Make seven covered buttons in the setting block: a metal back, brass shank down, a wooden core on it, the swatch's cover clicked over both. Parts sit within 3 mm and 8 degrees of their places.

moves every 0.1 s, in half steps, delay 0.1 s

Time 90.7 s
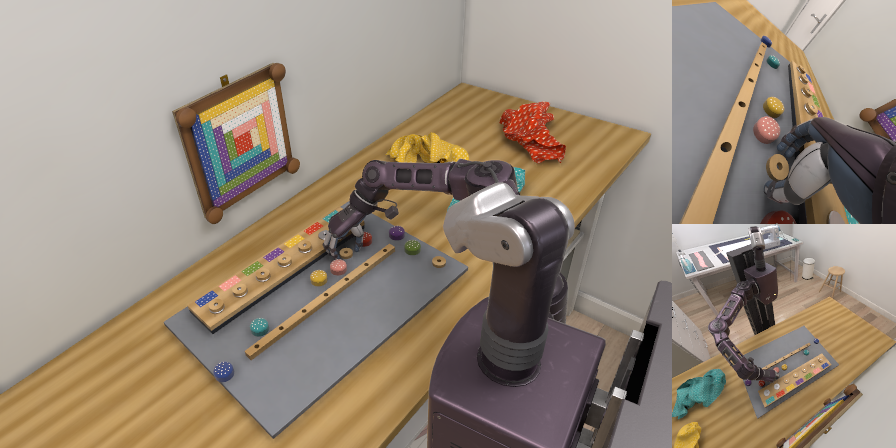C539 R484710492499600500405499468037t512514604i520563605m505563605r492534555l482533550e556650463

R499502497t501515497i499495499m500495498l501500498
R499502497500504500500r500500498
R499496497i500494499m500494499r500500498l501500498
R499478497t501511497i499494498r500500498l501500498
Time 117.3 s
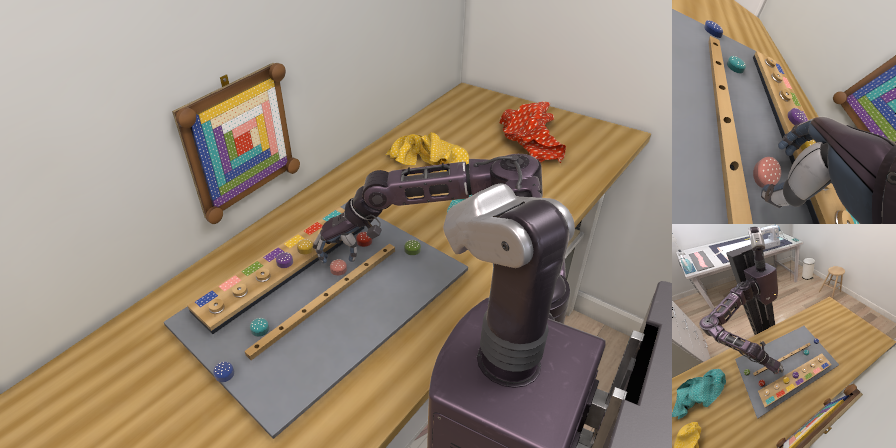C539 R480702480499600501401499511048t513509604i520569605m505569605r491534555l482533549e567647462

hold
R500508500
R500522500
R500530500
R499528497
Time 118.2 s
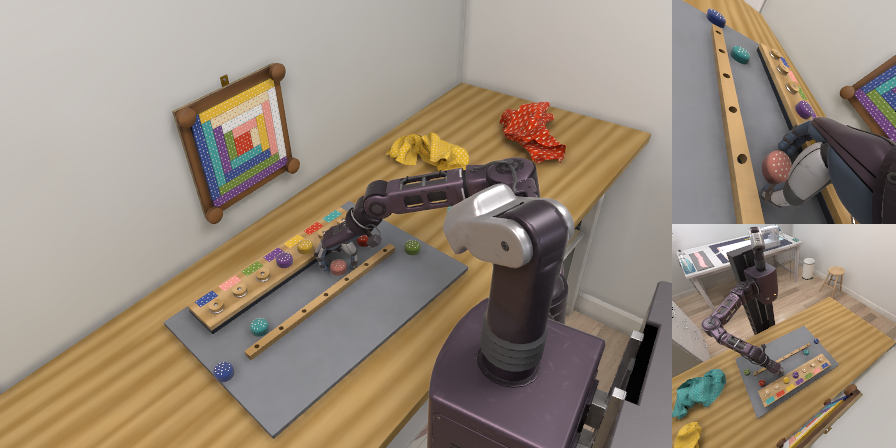C539 R480709480499600500401499511048t513509604i520569605m505569605r491534555l482533550e566649462

R501498498500502500500t500512500i500488500m500488500
hold
R499498497500504500500t500512500i500488500m500488500
Rt500499500i500499500m500499500
R499500497500504500500t501509498i499497499m500497498r500500499l500500499
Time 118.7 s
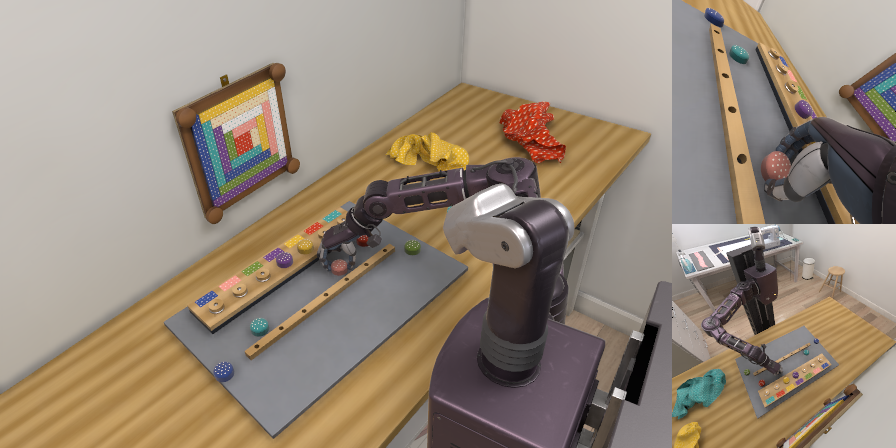C539 R480709480499600500401499513033t513515605i520560606m505561606r491534555l482533550e566649462

R499496497t501520495i499493498m500493497r500500497l501500498
R501476498t502526493i499489497m500489496
R496454495t502523493l501501498
R469444486502502501500t502524493i498487497m500487496r500500498l501500498
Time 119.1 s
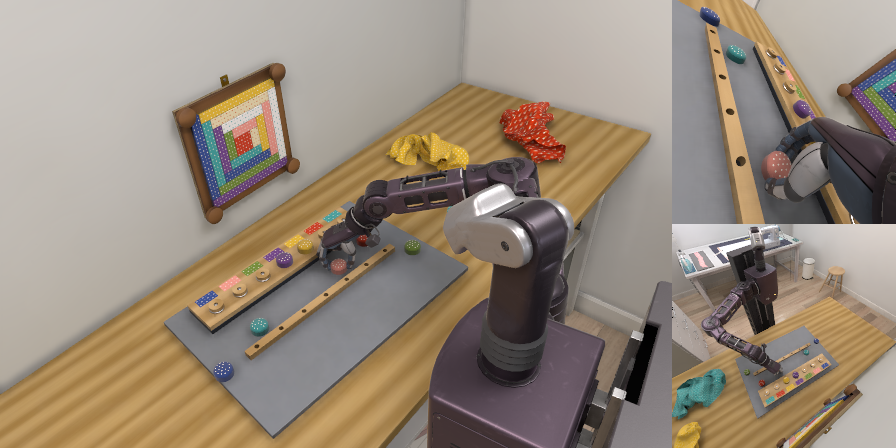C539 R480707480499600500401499515031t513517604i520560605m505561605r492534553l482533548e566649462

R440446476500504500500r500500498
R416456470r500500498l500500498e431480511
R409470466501502498500
R406480463503504499500r500500498l500500498
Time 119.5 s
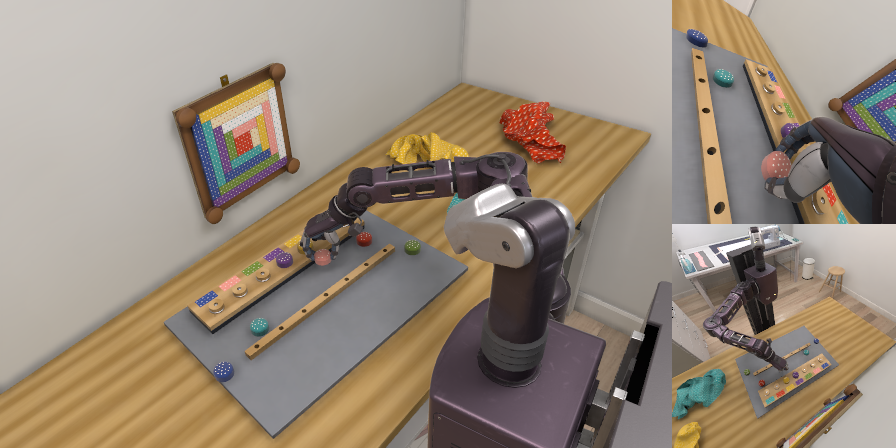C539 R469697476499600500401499517030t513517604i520560605m505560605r492534551l483533546e558645463

R404486462
R404490462499504502500
R404494462i499488497r500501498l500501499
R404498462502502501500
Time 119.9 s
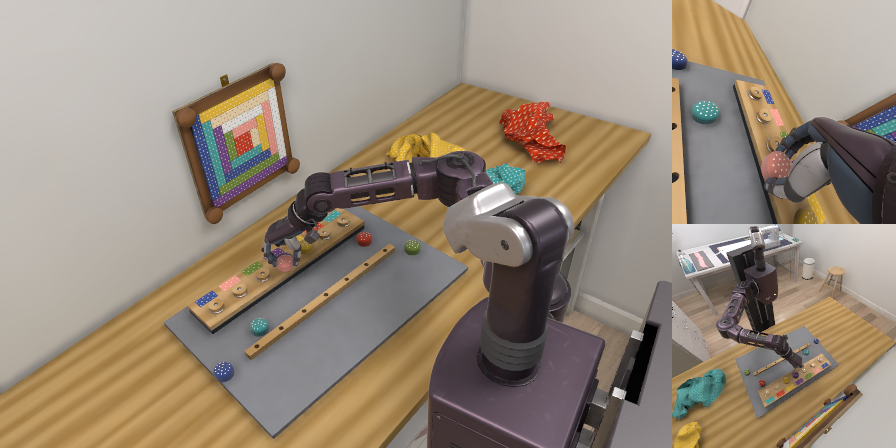C539 R450694469500600500402500519030t513517604i520560605m505560605r492534549l482533544e539644462

R407502464502502501500e408500472
R422506471502504501500e420502470
R442508476e442502476
R470504487
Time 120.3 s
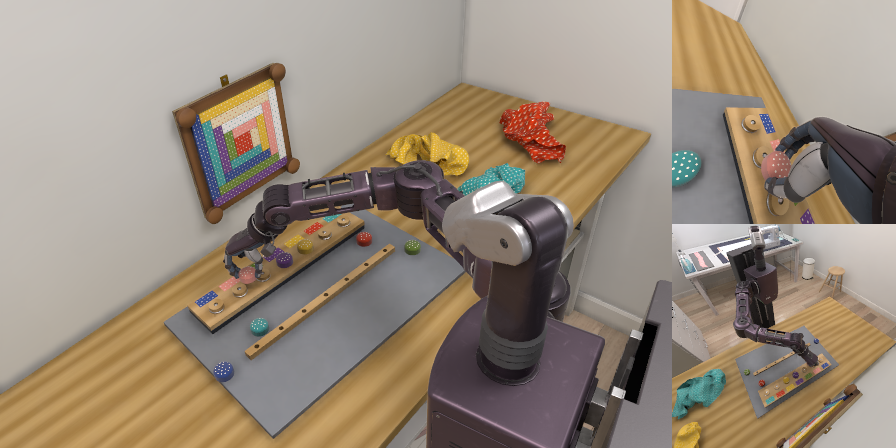C539 R431694462500600500402500521030t513517604i520560605m505560605r492535548l482534544e521644456

hold
R501500498
hold
hold
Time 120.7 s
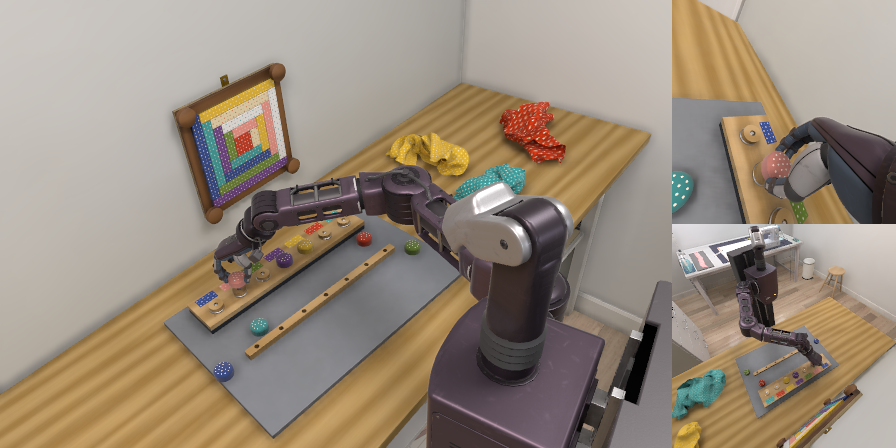C539 R427695461499600501402499521030t513517604i520560605m505560605r492535548l482534544e517644454

hold
R499512497
R498528499
R498532499
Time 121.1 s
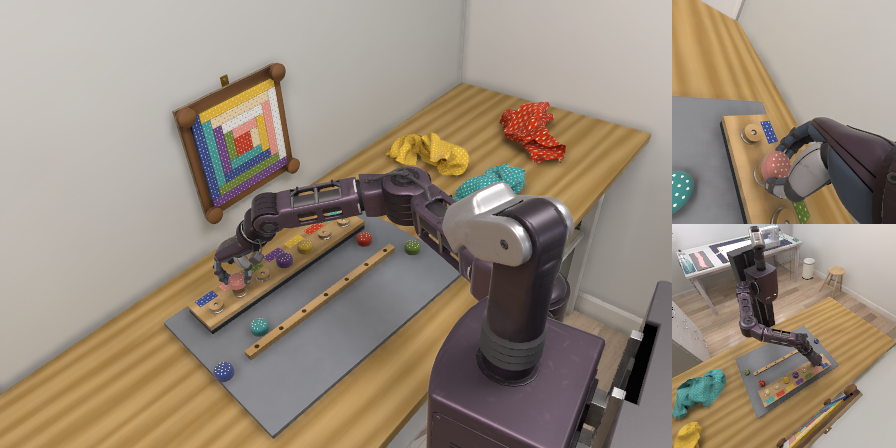C539 R427697461499600501402499521030t513517604i520560605m505560605r492535548l482534544e517645454

R499526497
R502520497
R502516497
R501516498
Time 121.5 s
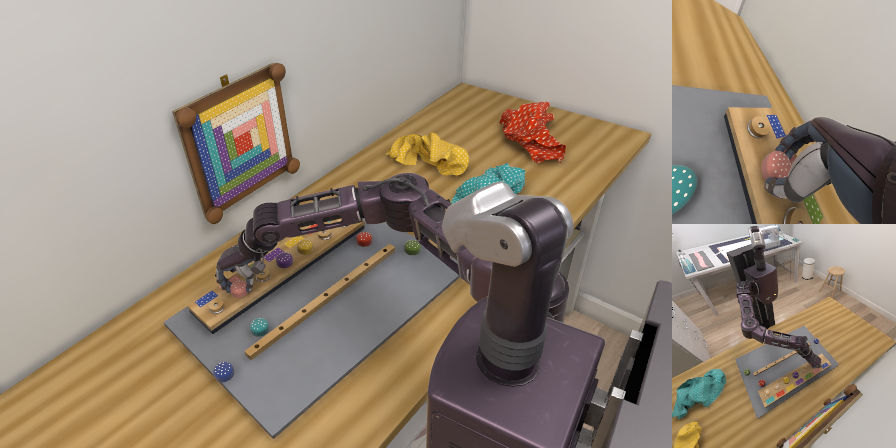C539 R427702461499600501402499521030t513517604i520560605m505560605r492535548l482534544e516648454

R501516498
R501518498
hold
hold
R501506498t501512498i499494499m500494499
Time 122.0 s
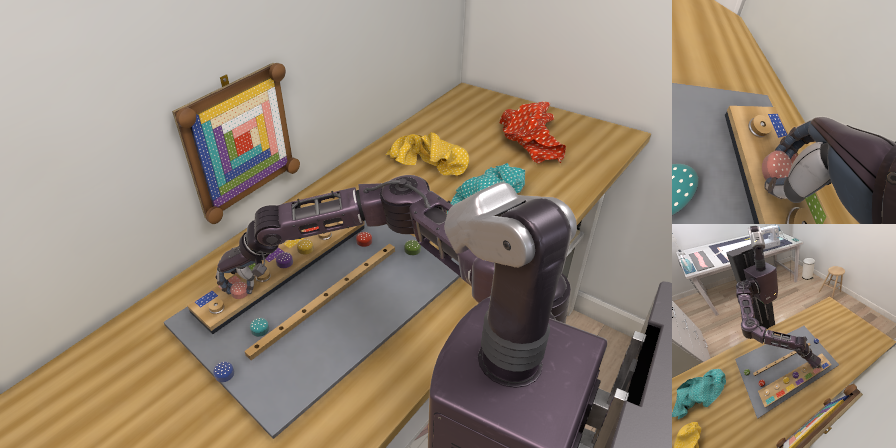C539 R426703461498600501402498521030t513517604i520559605m505560605r492535548l482534544e516649454

R501500498t500500501i500500501m500499500
R500498500t500498500i500502500m500502500
R501492498t500496500i500504500m500504500
R501478498t500493499i500509499m500509500r500500502l500500501
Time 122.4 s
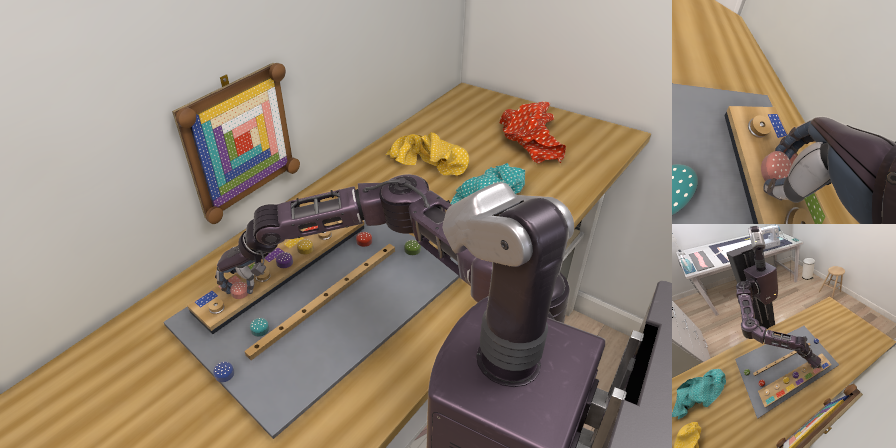C539 R426703461499600501402499521034t513515605i520561606m505561605r492535548l482534544e516649454

R501462491r500499503l500499503
R499460458500502500500t500496500m500505500
R498468420500506500500t500499500m500501500r500499505l501498503
R495480398500506500500t500501500l501499502e486474492
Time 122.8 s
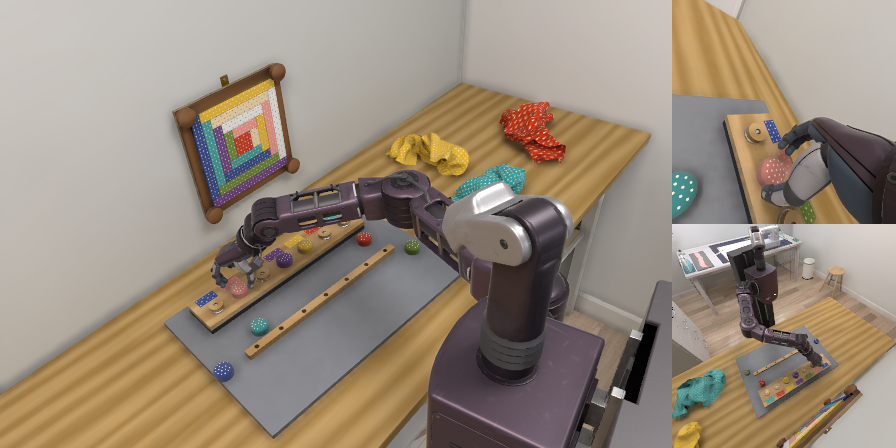C539 R426697458499600501402499522048t513509604i520569605m506569605r492534550l482533546e516646454

R494490390500506500500e479480488
R496500391500506500500r500500502l500500501e471488483
R496506391498506499500l500500501
R494516390498506499500
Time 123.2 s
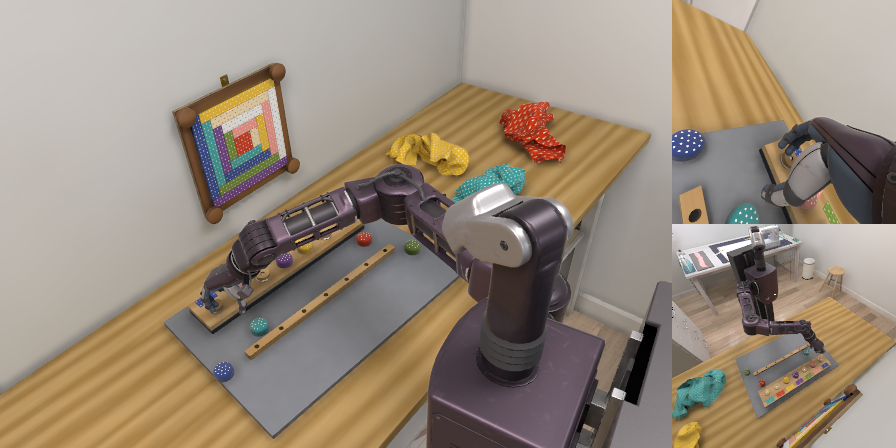C539 R425695437499600501404499526048t513509604i520569605m506569605r492533554l482532548e512642452

R496524396500506500500
R496530415500504500500l500501501
R498532441500504500500
R499522469
